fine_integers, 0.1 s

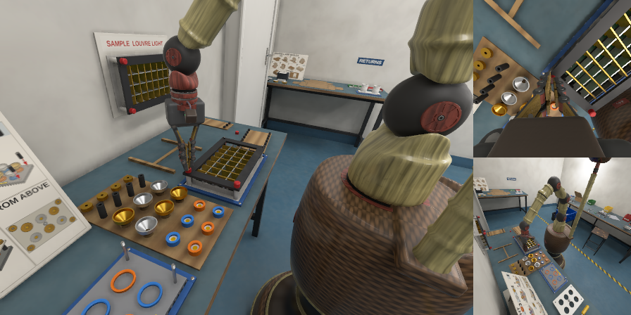R 516 139 85, 0 0 -100, -59 -81 0, 4. Base. Camera 149 530 412, 41 -76 -50, -86 -50 7
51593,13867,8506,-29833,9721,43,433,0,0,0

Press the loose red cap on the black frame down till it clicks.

51592,13868,8503,-29831,9717,50,0,22,10,1
